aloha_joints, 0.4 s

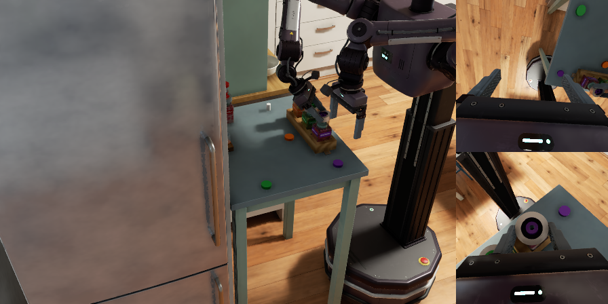R joints 115 39 -135 111 -39 47 -153, 351 -95 1010, -49 44 -75, 67 74 0, 56. L joints 145 33 -134 100 -75 41 145, 488 216 1195, 0 0 -100, 0 -100 0, 110. Torso joints 800. Base. Camera 1314 1222 2058, -32 -73 -60, -91 42 -3
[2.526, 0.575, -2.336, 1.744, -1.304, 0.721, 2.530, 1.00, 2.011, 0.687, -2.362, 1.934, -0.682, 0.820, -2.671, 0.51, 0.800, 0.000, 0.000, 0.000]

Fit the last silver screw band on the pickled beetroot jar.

[2.524, 0.577, -2.336, 1.746, -1.302, 0.718, 2.532, 1.00, 2.023, 0.687, -2.302, 2.012, -0.768, 0.657, -2.633, 0.42, 0.801, 0.000, 0.000, 0.000]
